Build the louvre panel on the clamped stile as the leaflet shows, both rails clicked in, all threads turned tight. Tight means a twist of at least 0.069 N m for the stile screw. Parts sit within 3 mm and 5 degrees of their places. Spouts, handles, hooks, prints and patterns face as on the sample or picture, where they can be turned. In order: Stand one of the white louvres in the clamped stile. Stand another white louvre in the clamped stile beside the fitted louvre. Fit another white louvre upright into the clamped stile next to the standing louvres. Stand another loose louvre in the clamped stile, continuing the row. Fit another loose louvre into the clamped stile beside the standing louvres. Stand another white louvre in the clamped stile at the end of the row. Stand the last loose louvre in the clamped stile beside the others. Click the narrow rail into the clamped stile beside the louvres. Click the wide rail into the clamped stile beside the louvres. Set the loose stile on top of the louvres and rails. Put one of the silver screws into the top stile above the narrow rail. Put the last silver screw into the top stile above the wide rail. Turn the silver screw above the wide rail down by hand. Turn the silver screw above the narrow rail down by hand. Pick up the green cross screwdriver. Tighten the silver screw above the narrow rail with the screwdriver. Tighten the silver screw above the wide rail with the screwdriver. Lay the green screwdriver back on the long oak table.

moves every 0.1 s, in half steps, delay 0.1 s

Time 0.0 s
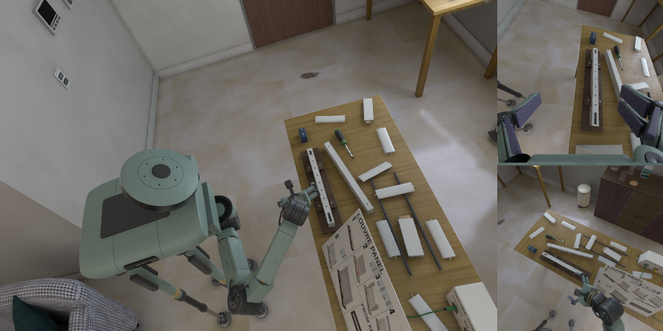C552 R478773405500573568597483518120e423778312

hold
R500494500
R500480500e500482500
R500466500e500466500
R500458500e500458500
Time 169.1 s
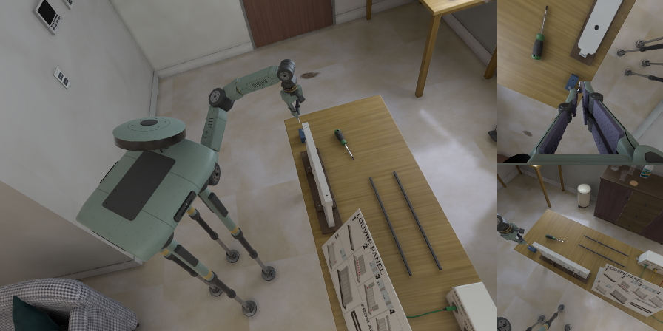C552 R486776517503600495417500445007e401749533

R521424440505484496500e537458463
R523456427507484502500e547472462
R524490422505484506500
R518508439502488509500
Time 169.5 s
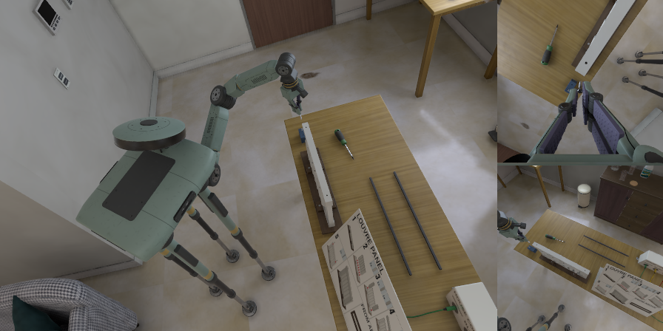C552 R490761504505600499423503436007e409740526

R510512464501494507500
R503508485
hold
hold
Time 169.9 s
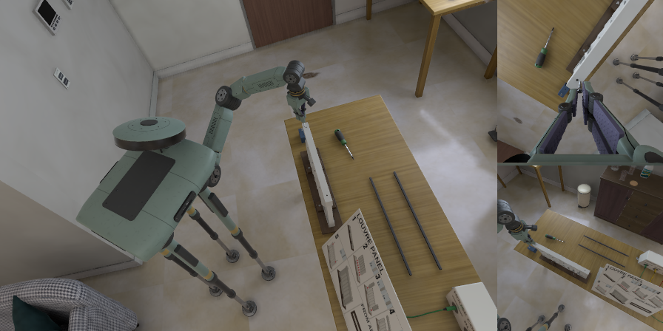C552 R492762495500600500427500432007e414739521

hold
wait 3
R503502500
R505504503
R507506505500500497500
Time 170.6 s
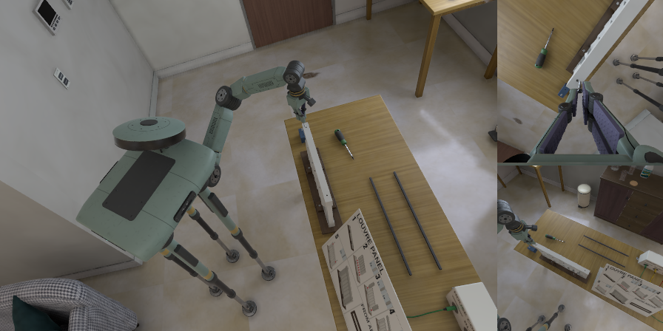C552 R493763495500600500427500432007e414739521

R505506503
R503506503
R501510502
R501512502
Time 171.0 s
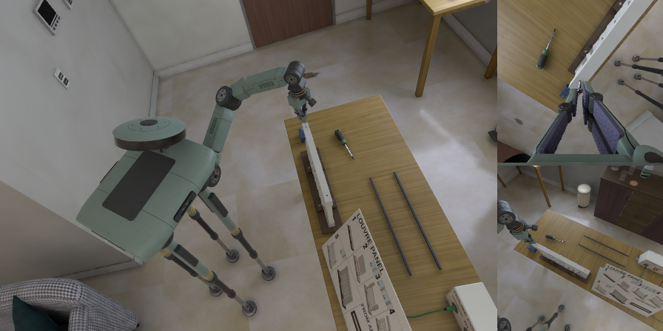C552 R494765496501600500427501432007e414740522

R500510500
R500510500
R500510500
R500510500
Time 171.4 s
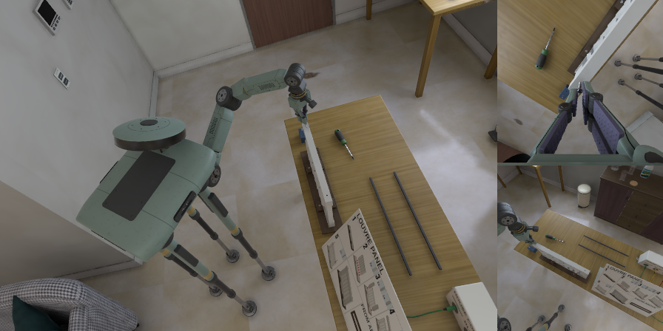C552 R494767496501600500427501432007e414741523

R500510500
R498510501
R498510501
R500510500
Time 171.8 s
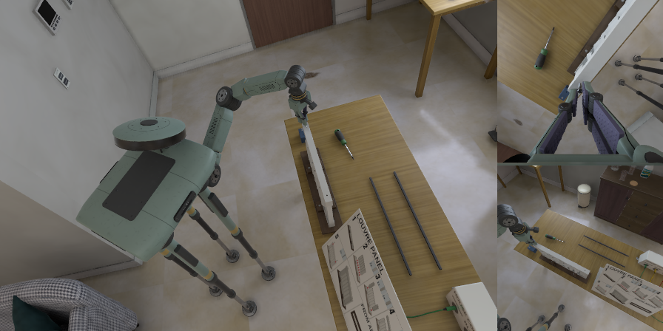C552 R493769496501600500427501432007e414742524

R500510500
R500510500
R500510500
R500510500
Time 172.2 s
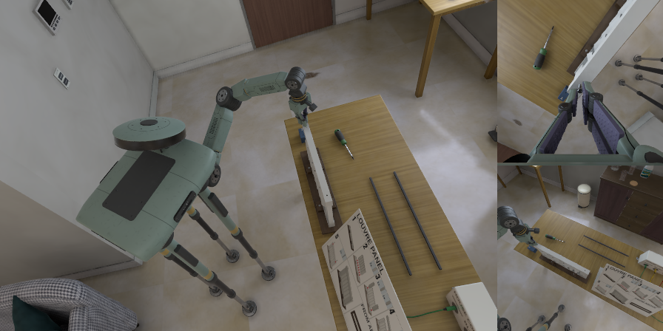C552 R493772496501600500427501432007e413743525

R500512500
R500512500
R500510500
R500510500
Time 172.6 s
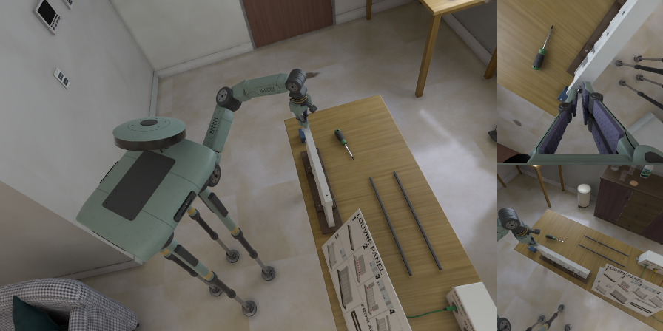C552 R493774496501600500427501432007e413744525

R500510500
R500510500
R500510500
R500508500
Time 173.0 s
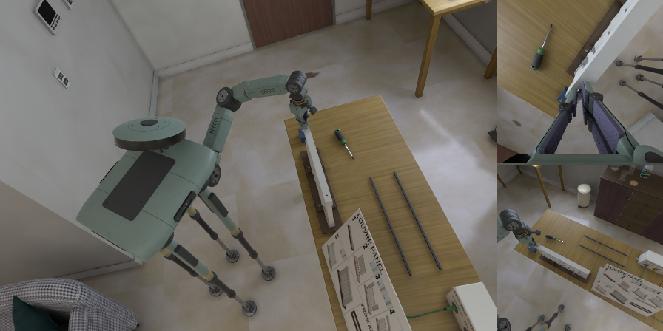C552 R493776496501600500427501432007e413745526

R500500500
hold
hold
hold
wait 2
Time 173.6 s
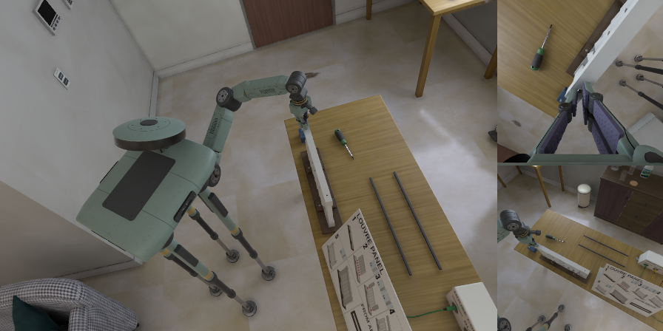C552 R493776496501600500427501432007e413745526

R500500500500500500513
hold
hold
hold
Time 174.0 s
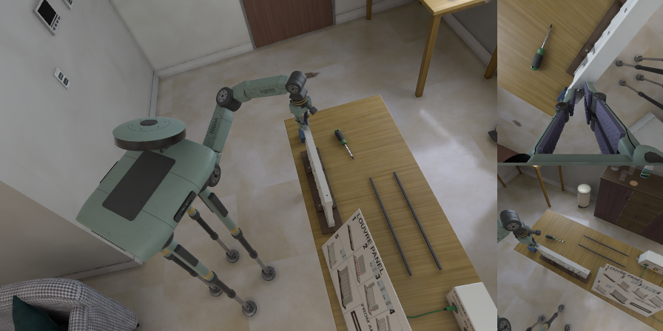C552 R493776496501600500427501432018e413745526

hold
hold
R501490502
R501478504500496497500
R501472520498486491500
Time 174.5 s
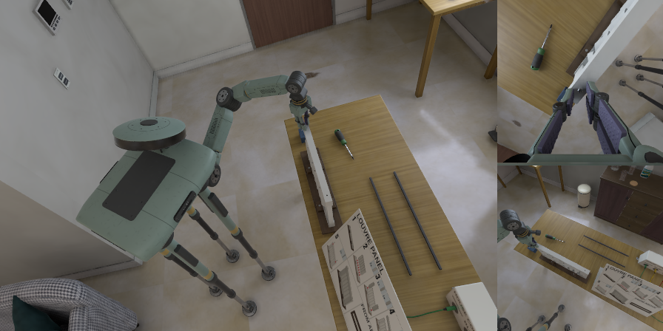C552 R493775496501600500427501432021e413745526

R501474543494474487500
R498488571493462485500
R495506589493454488500
R488530590492450493500
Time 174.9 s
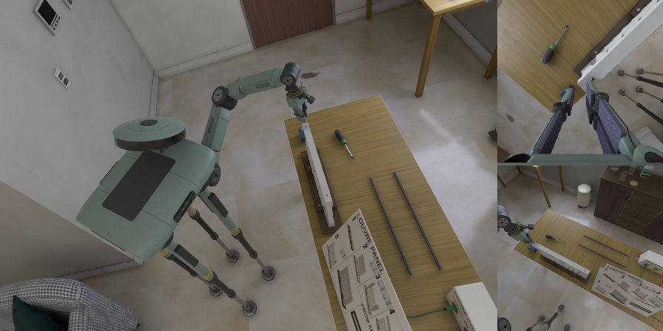C552 R493770505510599498441504419021e407744529

R483550581493450501500
R479568566492450506500
R477580554493450511500
R478588543494450512500
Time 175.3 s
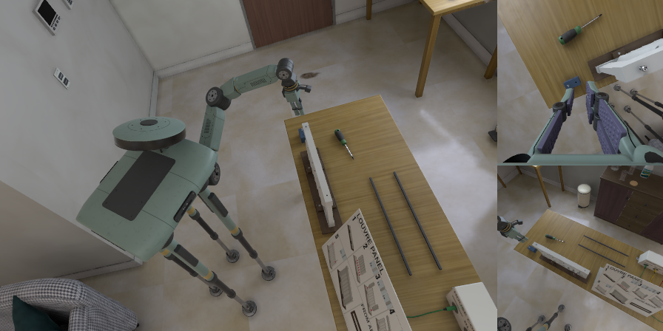C552 R490780523512599496475499403021e398749534

R481592533497450513500
R486596524497450513500
R491596520499452511500
R497590518502454509500
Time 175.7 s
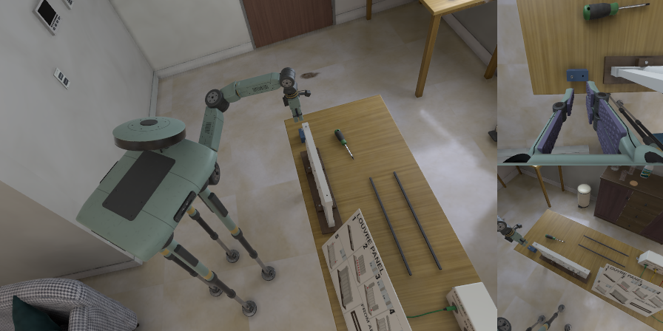C552 R486801531504600496514495401021e395755538

R503584516504456505500
R505560509506468501500
R504536505506480501500
R501514502
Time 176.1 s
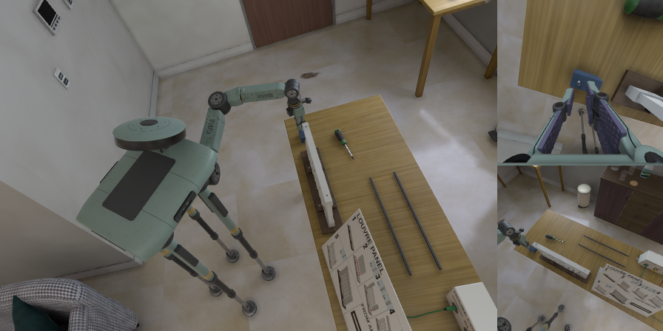C552 R486819534500600499544499410021e395760539

hold
hold
R500500500
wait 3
R500506500
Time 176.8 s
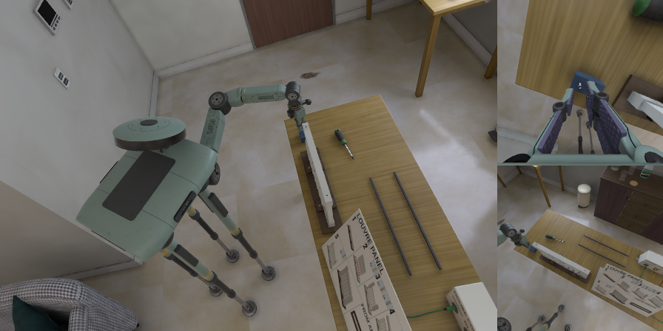C552 R486821534500600500548500412021e396761539

R500514500
R500516500
R500514500
R500512500
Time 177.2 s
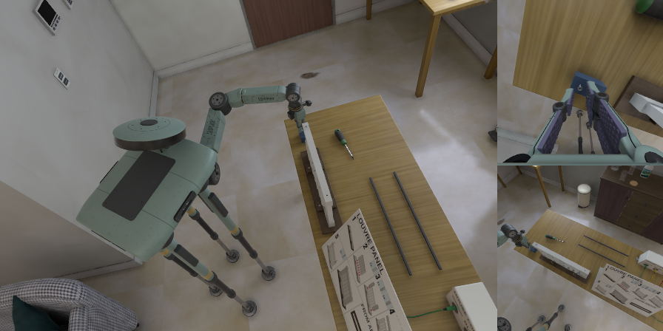C552 R486824534500600500548500412021e396762540

R500510500
R500506500
hold
R500500500500500500486
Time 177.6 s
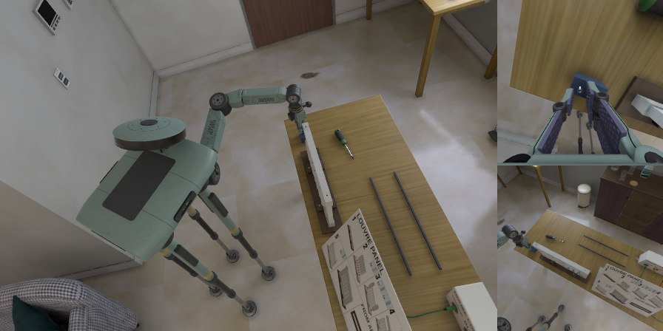C552 R486825534500600500548500412021e396763540

hold
hold
hold
hold
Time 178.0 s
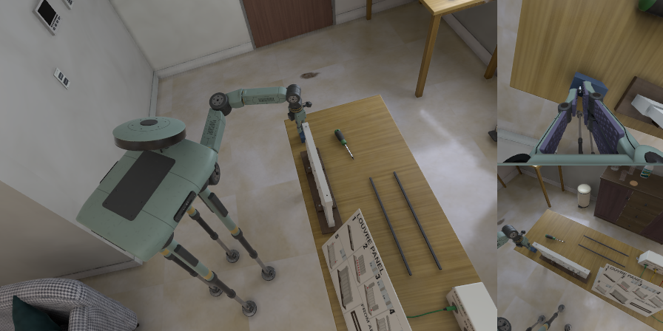C552 R486825534500600500548500412008e396763540

hold
R500500500500500500497
hold
hold
hold
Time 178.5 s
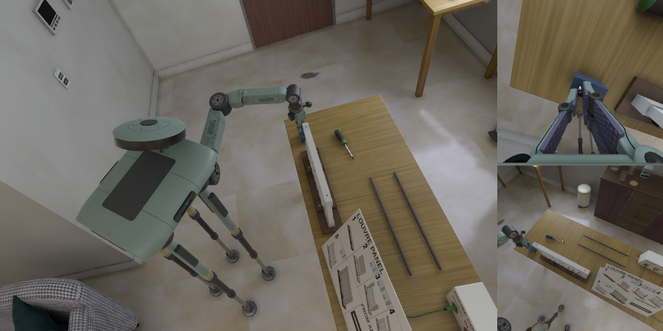C552 R486825534500600500548500412008e396763540

hold
R500488500
R500474500
R500464500
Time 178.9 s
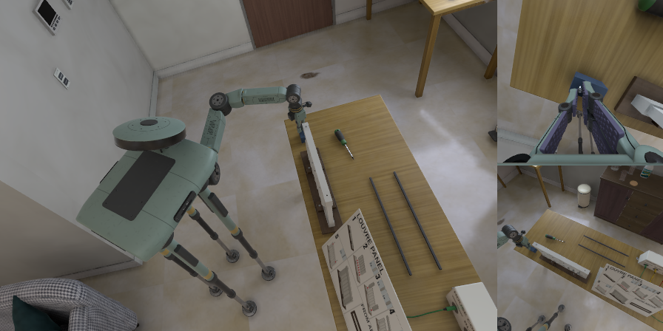C552 R486825534500600500548500412007e396762540

R500458500
R502456499500498497500
R506456495499496493500
R523450481499492483500
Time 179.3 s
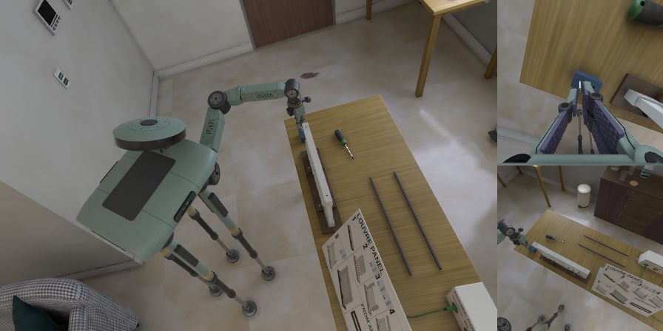C552 R486814534502600500549499413007e395757539

R541442465497486474500
R552438450496484473500
R558436441496484475500
R558440438496484480500e531496491
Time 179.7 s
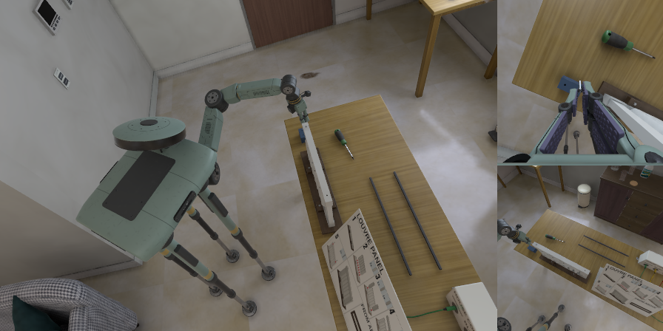C552 R494803527518598499555489417007e394754538

R557440434496484483500e541506490
R556442432496484485500e545494482
R553444432496484488500e549492478
R550446429494484489500e555496476
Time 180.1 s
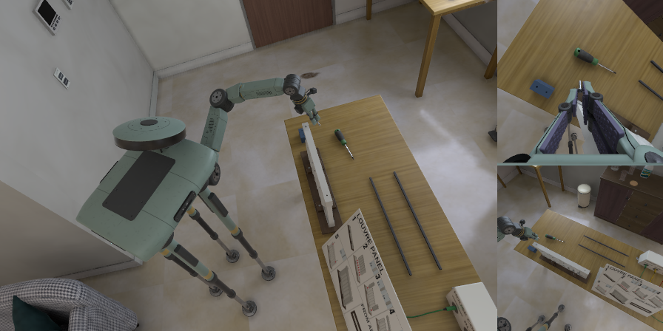C552 R507790513531595499563479425007e403752534

R548448425495484491500e555488469
R544448421495482494500e564496464
R538450420495482497500e561490458
R535454416493482498500e562488453
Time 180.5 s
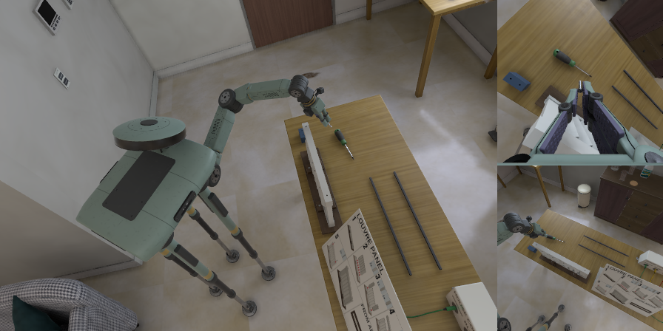C552 R517778496536593500571472435007e416751528

R529454412494480499500e565492447
R522460410494480502500
R517464407491480505500
R509466403492480506500
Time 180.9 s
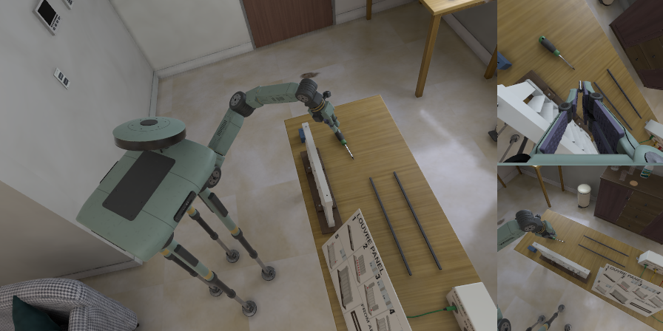C552 R524768477536593501580470447007e429748516

R499470400492480509500
R491476399493482511500
R485480399493482511500
R477486398492482512500
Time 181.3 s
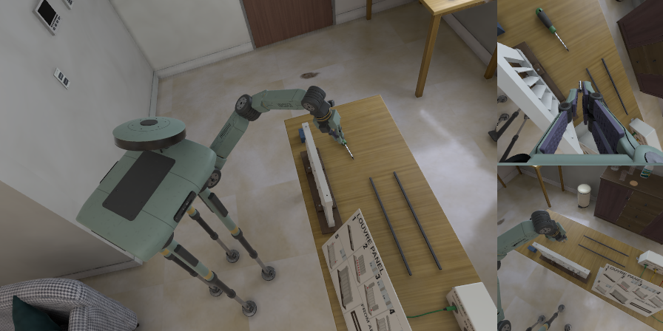C552 R524761455530596500588473462007e438741501

R471492403493482513500
R466498404494482515500
R464500401494484515500
R462504405495486517500e525502439
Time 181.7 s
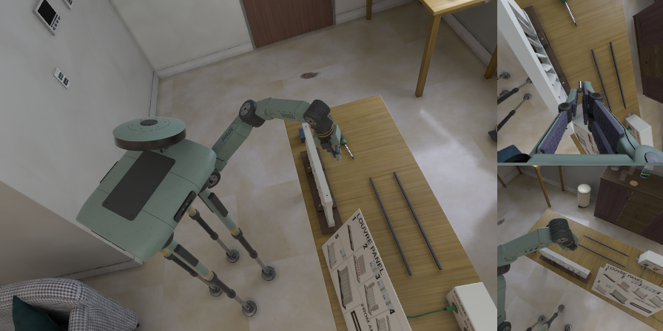C552 R517759430518598499596482478007e445737483

R461506403498486517500
R463510406498486517500
R466512417500488516500
R477512439501490514500
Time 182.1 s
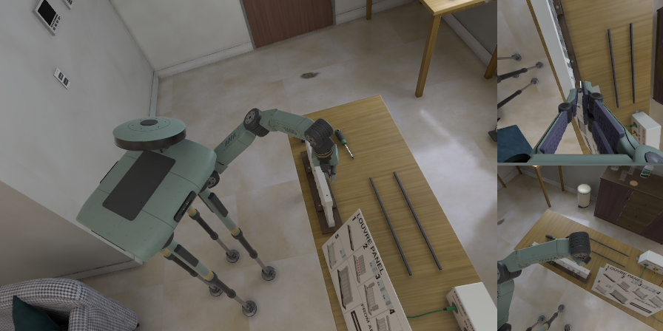C552 R510760412508600499599492487007e449737472

R490510462502492509500
R496506483501496504500
hold
hold
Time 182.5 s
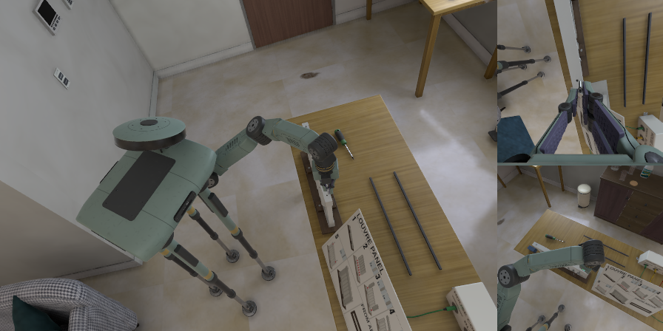C552 R506763402500600500600500493007e451738463

hold
R502500499
hold
hold
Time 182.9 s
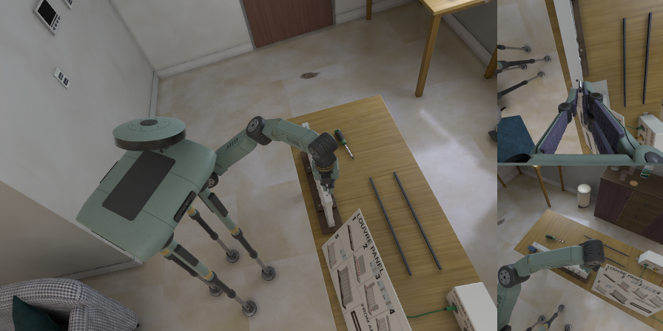C552 R507763402500600500600500493007e451738463

hold
R497500500
R494502499502500499500
R493504501
R493506501503500500500
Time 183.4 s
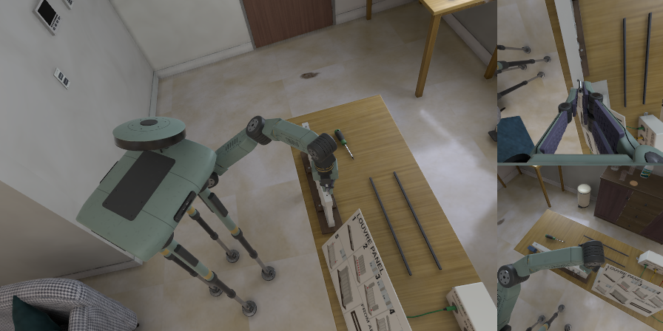C552 R506763402501600500600499493007e451738463

R494508499
R497510500
R500510500
R500510500
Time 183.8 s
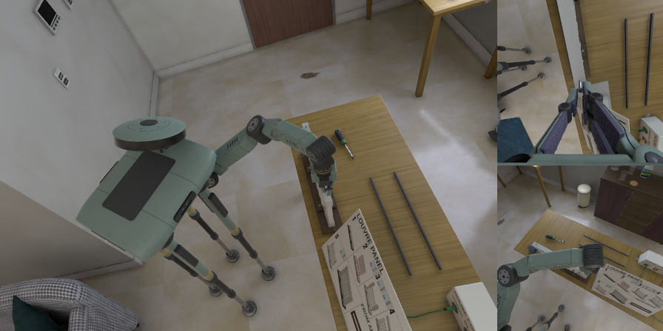C552 R505765402500600502600500493007e451738465

R500510500
R501510502
R500510500
R500510500
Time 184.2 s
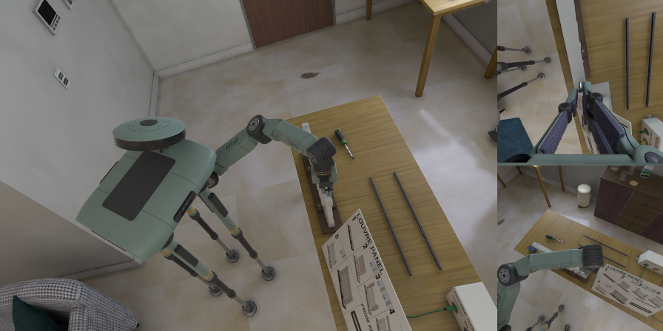C552 R505767402500600502600500493007e451739466

R500510500
R500510500
R500510500
R500510500
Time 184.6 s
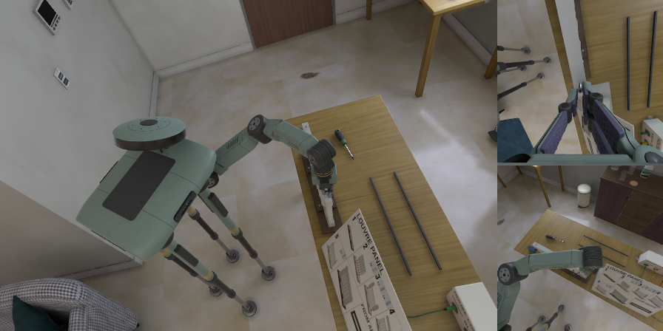C552 R505769402500600501600500493007e451740467

R500510500
R500510500
R500510500
R500512500
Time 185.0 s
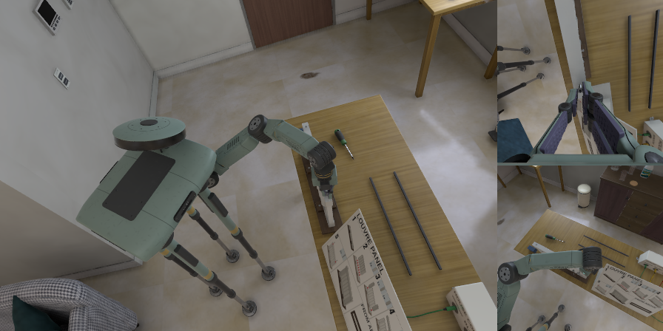C552 R505772402500600502600500493007e452741467

R500510500
R500510500
R500510500
R500510500
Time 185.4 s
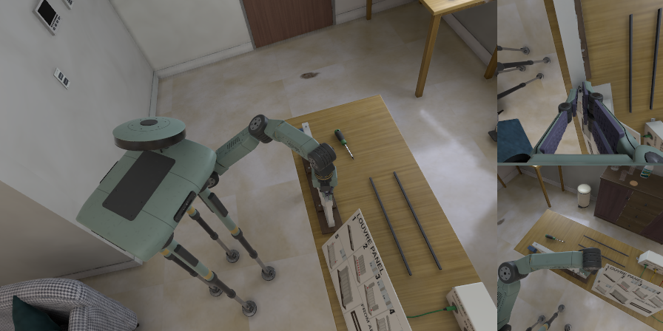C552 R505774402500600502600500493007e452742468

R500510500
R500500500
hold
hold
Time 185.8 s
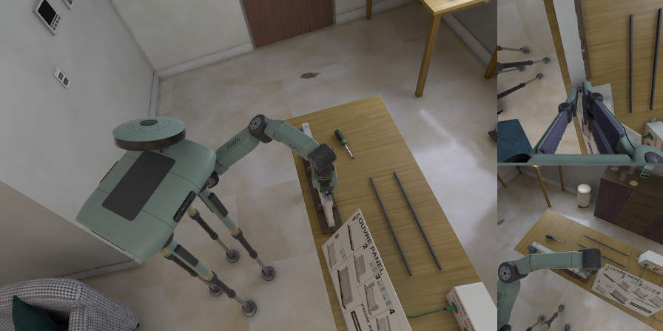C552 R505774402500600502600500493007e452742469

hold
hold
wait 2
R499500498
R499498498
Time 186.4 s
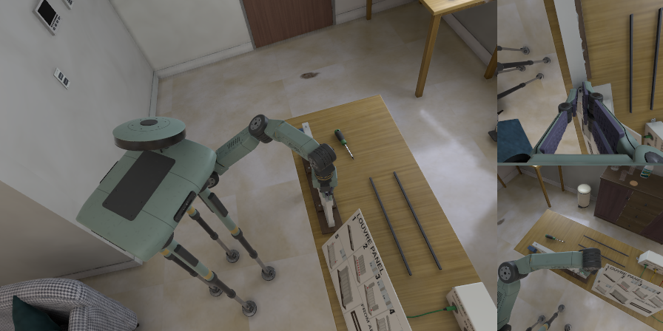C552 R505774402500600502600500493007e452742469

R499500498
R498506501
R500510500
R501512502
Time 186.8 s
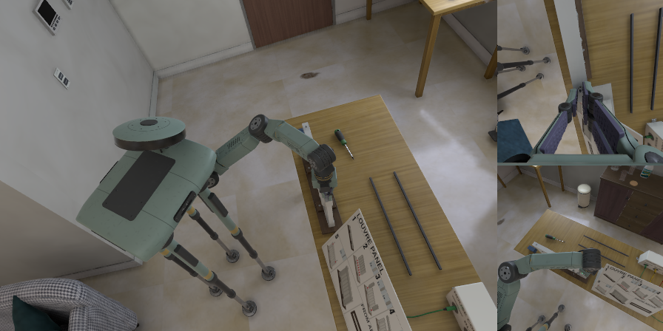C552 R505775402500600502600500493007e452743469

hold
R500500500
hold
hold
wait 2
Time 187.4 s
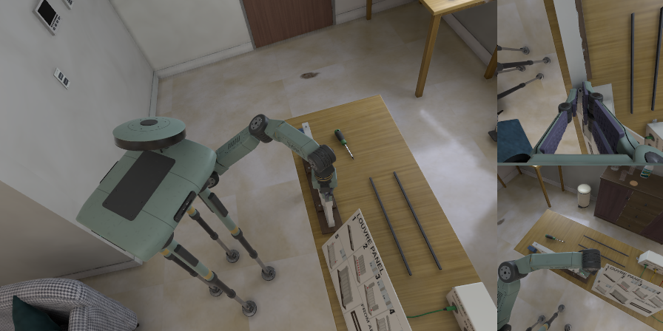C552 R505776402500600501600500493007e452743469

hold
R497500500500546500500
R496500501500592500500
R495500504500608500500
R495500504499608498500
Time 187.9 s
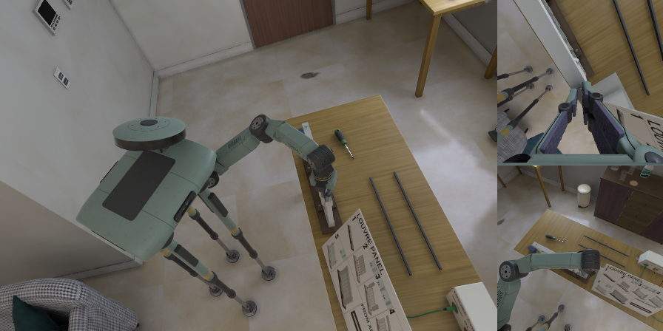C552 R504776402501600501582500442007e453745471

R497500505500610500500
R498500507500608500500
R499500506500610500500
R501500507500608500500e508524507
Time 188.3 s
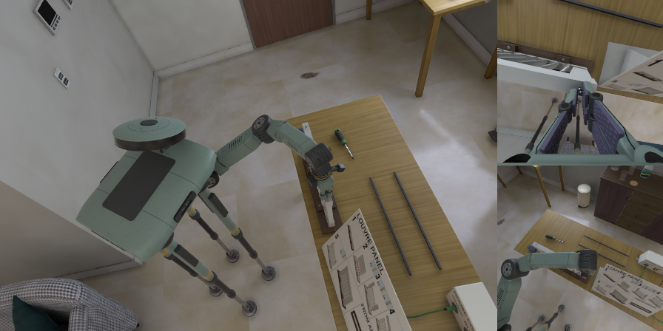C552 R503776403501600500513499401007e454748473

R501500507500610500500
R503500507500608500500e501504504
R505500506500608500500e495496507
R507500505500608500500
